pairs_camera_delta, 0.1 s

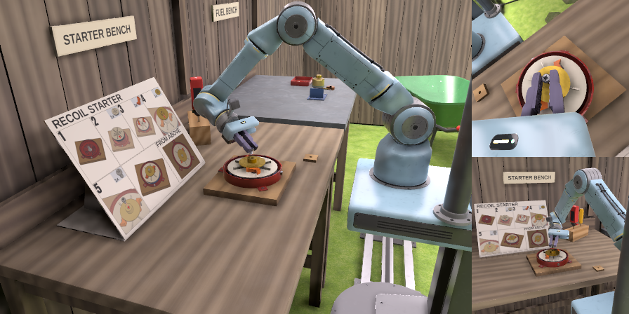R 34 -26 1040, 57 70 -44, -78 27 -57, 13. Base. Camera 1351, -3 -91 -41

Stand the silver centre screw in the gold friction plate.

position x=+0 y=+3 z=+1 rotation rx=-1.1 ry=+0.0 rz=-1.2 grip=-13 | base forward=+0 left=+0 turn_left=+0.0
